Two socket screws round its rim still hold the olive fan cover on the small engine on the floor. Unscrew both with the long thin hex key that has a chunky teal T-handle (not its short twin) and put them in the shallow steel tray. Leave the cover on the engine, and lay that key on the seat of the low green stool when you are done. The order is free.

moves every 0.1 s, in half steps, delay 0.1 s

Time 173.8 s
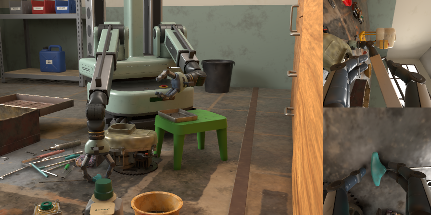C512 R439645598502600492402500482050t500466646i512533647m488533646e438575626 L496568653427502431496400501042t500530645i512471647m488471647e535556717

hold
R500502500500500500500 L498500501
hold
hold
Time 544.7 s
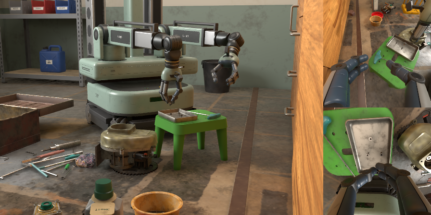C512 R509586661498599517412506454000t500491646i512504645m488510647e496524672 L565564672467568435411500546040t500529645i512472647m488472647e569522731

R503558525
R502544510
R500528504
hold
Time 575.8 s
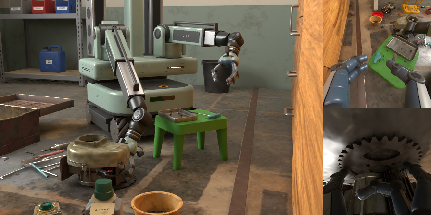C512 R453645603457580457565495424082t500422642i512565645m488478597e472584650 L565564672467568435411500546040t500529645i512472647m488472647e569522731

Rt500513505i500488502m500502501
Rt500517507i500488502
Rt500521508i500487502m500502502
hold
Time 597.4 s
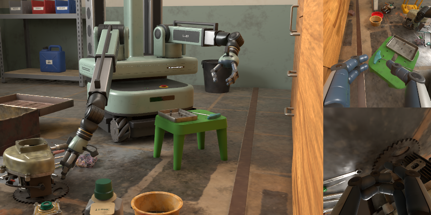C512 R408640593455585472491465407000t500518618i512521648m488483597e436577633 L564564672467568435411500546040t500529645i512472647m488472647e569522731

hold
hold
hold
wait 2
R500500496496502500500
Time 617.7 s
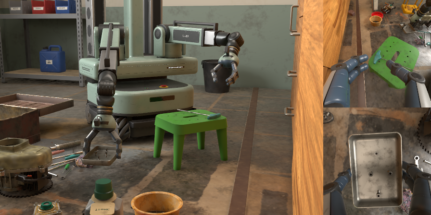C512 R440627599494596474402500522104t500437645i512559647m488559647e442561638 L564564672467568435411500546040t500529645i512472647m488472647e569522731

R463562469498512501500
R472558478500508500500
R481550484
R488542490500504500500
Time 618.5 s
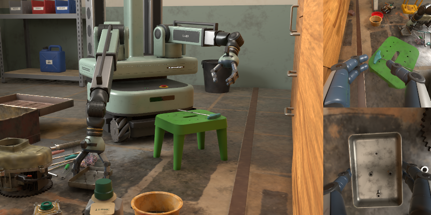C512 R433643593492596474404500530104t500437645i512559647m488559647e437574632 L564564672467568435411500546040t500529645i512472647m488472647e569522731

hold
hold
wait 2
R500500500
R500502500t500521502i500486501m500484501
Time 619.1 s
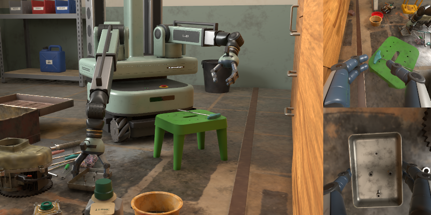C512 R433644593492596474405500530104t500437645i512559647m488559647e437575632 L564564672467568435411500546040t500529645i512472647m488472647e569522731

hold
R500502500
R500502500
R500502500
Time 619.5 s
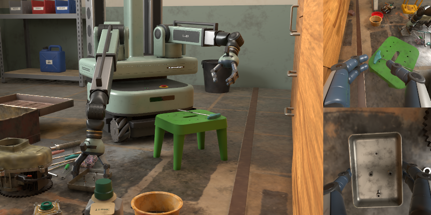C512 R433645593492596474405500530104t500437645i512559647m488559647e437576632 L564564672467568435411500546040t500529645i512472647m488472647e569522731

R500502500
hold
R500498500
hold
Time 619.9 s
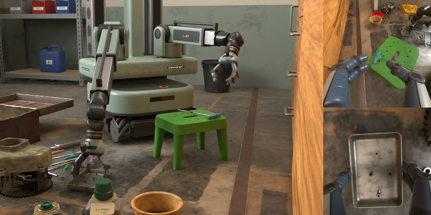C512 R433645593492596474404500530104t500437645i512559647m488559646e437576632 L564564672467568435411500546040t500529645i512472647m488472647e569522731

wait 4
Rt500516502i500489501m500488501
R500496500t500505501i500496501m500496501
Rt500499500i500501500m500501500
Rt500497500i500503500m500503500
Rt500495500i500505500m500505500
Rt500493500i500509500m500510500
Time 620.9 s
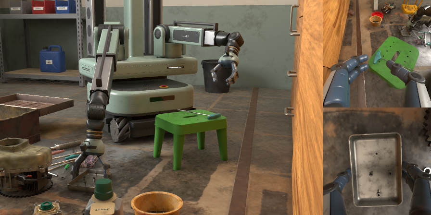C512 R433644593492596474405500530112t500433645i512562647m488562646e437575632 L564564672467568435411500546040t500529645i512472647m488472647e569522731

Rt500495500i500506500m500507500
Rt500499500
R500496500
R501492502
R501484502
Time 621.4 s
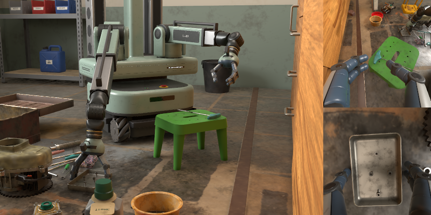C512 R433644593492596474405500530122t500430645i512569647m488569646e437575632 L564564672467568435411500546040t500529645i512472647m488472647e569522731

R501470504
R502456506
R502442510
R503426514496502501500
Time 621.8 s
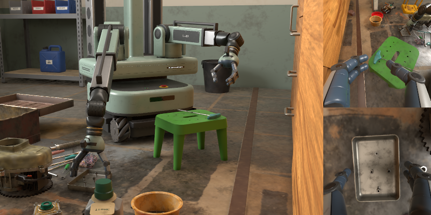C512 R433641593492596474405500530122t500430645i512569647m488569646e437572632 L564564672467568435411500546040t500529645i512472647m488472647e569522731

R502410523491506504500
R502400533485508506500
R502392544480512510500
R501392553476512511500
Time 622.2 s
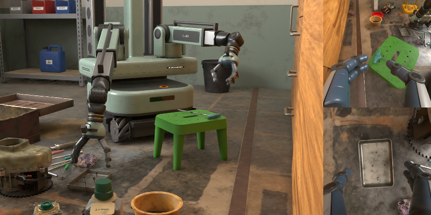C512 R433627596490595470405500532122t500430645i512569647m488569646e439561638 L564564672467568435411500546040t500529645i512472647m488472647e569522731

R503390557475514512500
R501392558472516511500
R501392558472516511500
R501402553474514510500
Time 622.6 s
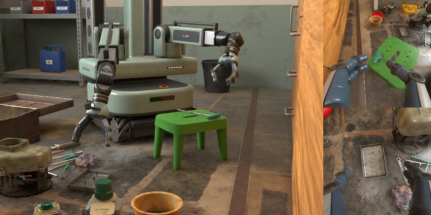C512 R433607606480588457409499540122t500430645i512569647m488569646e444545659 L564564672467568435411500546040t500529645i512472647m488472647e569522731

R501424542479510508500
R500450528486508508500
hold
R500488504
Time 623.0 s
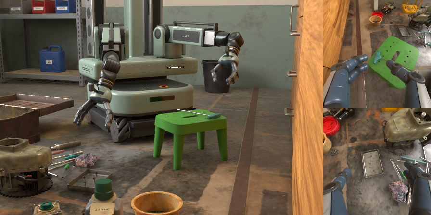C512 R433595613474581448411500546122t500430645i512569647m488569646e446540669 L564564672467568435411500546040t500529645i512472647m488472647e569522731

hold
hold
hold
R486498497500498500500
R467500491500496500500
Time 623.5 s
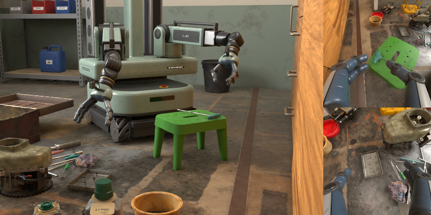C512 R433594613473581448411500546122t500430645i512569647m488569646e447539669 L564564672467568435411500546040t500529645i512472647m488472647e569522731

R433500481498494501500
R404502473496490501500
R380504467496488501500
R371504466496488501500
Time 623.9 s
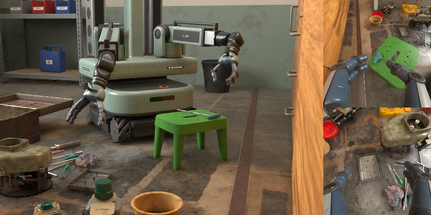C512 R422595610475580446410500543122t500430645i512569647m488569646e435540666 L564564672467568435411500546040t500529645i512472647m488472647e569522731

R369502465496488501500
R368502463496488501500
R368502463494488502500
R368502463494488502500
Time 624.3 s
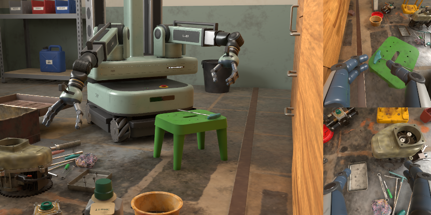C512 R403596604478579443407500537122t500430645i512569647m488569646e420541663 L564564672467568435411500546040t500529645i512472647m488472647e569522731

R370504462494488502500
R372506457496488501500
R387514447496490501500
R405522438496492501500
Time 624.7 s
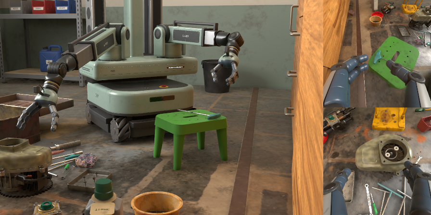C512 R380597596482578440404501529122t500430645i512569647m488569646e396544655 L564564672467568435411500546040t500529645i512472647m488472647e569522731

R433530436
R455532438498496501500
R472530444
R483526451
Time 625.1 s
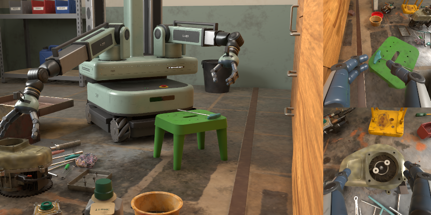C512 R369601587484577438404501526122t500430645i512569647m488569646e388548647 L564564672467568435411500546040t500529645i512472647m488472647e569522731

R490520463
R495512476
R498506488
hold
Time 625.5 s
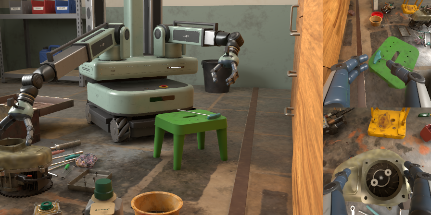C512 R367605580484577438403501526122t500430645i512569647m488569646e386552640 L564564672467568435411500546040t500529645i512472647m488472647e569522731

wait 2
R502498499
hold
R504498499
R504498499
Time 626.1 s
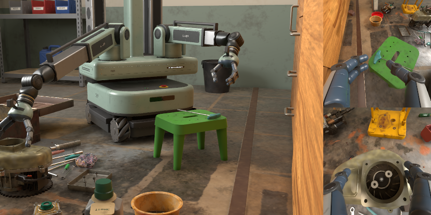C512 R367605580484577438403501526122t500430645i512569647m488569646e386552640 L564564672467568435411500546040t500529645i512472647m488472647e569522731

R506498500
hold
R506498500
hold
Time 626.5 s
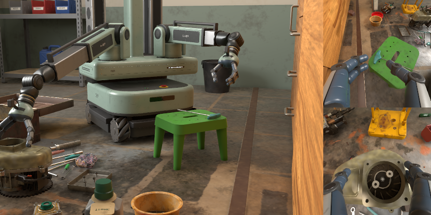C512 R367605580484577438403501526122t500430645i512569647m488570646e386552640 L564564672467568435411500546040t500529645i512472647m488472647e569522731

Rm500499501
Rm500498501
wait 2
R502498499
Rm500497500
R504498499
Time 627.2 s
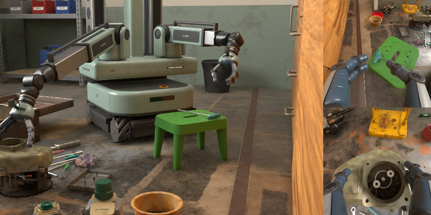C512 R368605579484577438403501526122t500430645i512569647m488570647e387552640 L564564672467568435411500546040t500529645i512472647m488472647e569522731

hold
Rm500498501
hold
Rm500499501
hold
